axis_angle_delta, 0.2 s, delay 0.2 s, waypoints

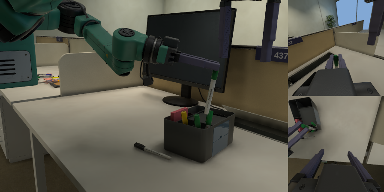R 448 -349 307, 0 0 -100, 0 -100 0, 80. L 519 -222 266, 69 -68 -22, -71 -70 -5, 15. Camera 3 -652 346, 56 79 -24, 82 -58 0

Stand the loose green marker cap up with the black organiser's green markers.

right position: 0.0 0.0 0.0; rotation: -0.81 -0.59 0.05 0.1
left position: -0.2 -0.1 -1.1; rotation: -0.10 0.21 0.97 0.1; gripper: 0.0
